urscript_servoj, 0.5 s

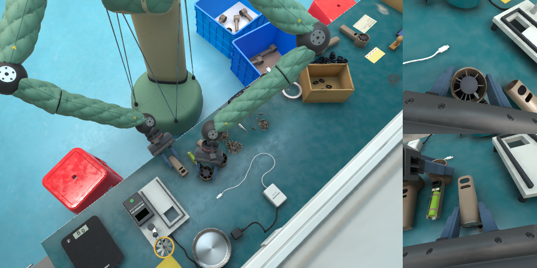R joints 77 11 -128 96 -9 -41 -72, 699 200 29, 57 59 -58, 72 -69 0, 33. L joints 52 60 -91 106 9 -43 -99, 756 345 38, 71 -6 -71, -8 -100 1, 60. Torso joints 803. Camera 1084 362 1221, -40 -4 -91, -8 100 -1
servoj([1.3398, 0.1938, -2.2315, 1.6818, -0.1615, -0.7138, -1.2507]) # right
rq_move(177) # right
servoj([0.9100, 1.0398, -1.5818, 1.8512, 0.1529, -0.7570, -1.7276]) # left
rq_move(117) # left
set_torso([0.803])

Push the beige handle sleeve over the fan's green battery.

servoj([1.2674, 0.2653, -2.2273, 1.8740, -0.2059, -0.9399, -1.2787]) # right
rq_move(254) # right
servoj([0.9087, 1.0378, -1.5820, 1.8452, 0.1535, -0.7513, -1.7273]) # left
rq_move(140) # left
